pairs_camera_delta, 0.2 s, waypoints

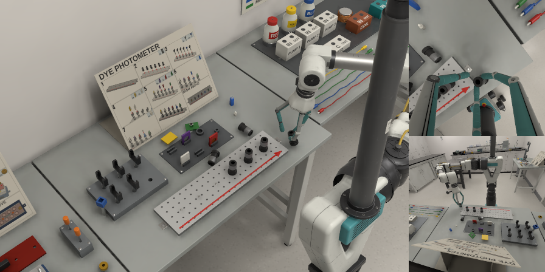R 296 -12 1812, -10 62 78, 88 43 -23, 31, tips 0 -27 200, 17 9 200, -17 9 199. Base. Camera 1406, 0 -67 -75

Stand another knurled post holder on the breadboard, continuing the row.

position x=-6 y=-1 z=+3 rotation rx=-3.4 ry=+4.6 rz=-4.1 grip=-15 index index_x=-3 index_y=-1 index_z=-1 middle middle_x=+3 middle_y=-1 middle_z=-1 | base forward=+0 left=+0 turn_left=+0.0
